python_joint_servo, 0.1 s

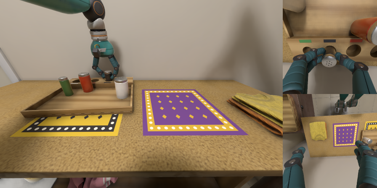R joints 119 80 -67 96 -62 115 140, 411 -284 1225, 0 0 -100, 0 100 0, 126, tips 0 -75 146, 12 74 147, -12 74 147. L joints 96 40 -80 60 89 -77 -49, 634 156 907, 13 0 -99, 0 100 0, 25, tips 0 22 145, 12 -20 146, -12 -21 146. Torso joints 467. Base. Head 0 29. Camera 198 0 1043, 88 0 -48, 0 -100 0
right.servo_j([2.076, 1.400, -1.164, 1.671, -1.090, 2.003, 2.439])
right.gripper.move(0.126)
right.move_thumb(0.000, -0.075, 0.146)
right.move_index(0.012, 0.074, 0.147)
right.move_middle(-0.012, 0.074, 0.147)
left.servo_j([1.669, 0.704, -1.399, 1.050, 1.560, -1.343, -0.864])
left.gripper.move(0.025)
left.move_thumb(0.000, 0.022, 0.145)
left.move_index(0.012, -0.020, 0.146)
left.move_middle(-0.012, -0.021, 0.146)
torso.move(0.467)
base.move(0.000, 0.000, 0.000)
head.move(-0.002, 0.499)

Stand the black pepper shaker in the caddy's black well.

right.servo_j([2.077, 1.398, -1.164, 1.669, -1.090, 2.004, 2.439])
left.servo_j([1.666, 0.702, -1.399, 1.047, 1.558, -1.340, -0.865])
left.gripper.move(0.026)
left.move_thumb(0.000, 0.023, 0.145)
left.move_index(0.012, -0.021, 0.146)
left.move_middle(-0.012, -0.022, 0.146)
head.move(-0.002, 0.497)
